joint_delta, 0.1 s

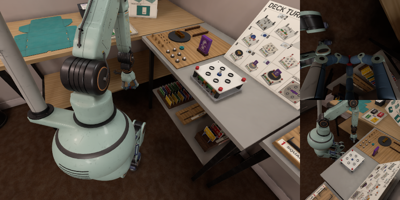R joints 0 40 130 0 -3 34, 315 2 555, 1 0 -100, 84 -55 1, 10, tips 0 -11 133, 9 4 132, -16 8 132. Torso joints 108. Base. Camera -350 -283 1278, 63 13 -77, 22 -98 2

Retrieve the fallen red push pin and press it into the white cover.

R499419525482558507490t500503498i497499498m505497498 B500500500
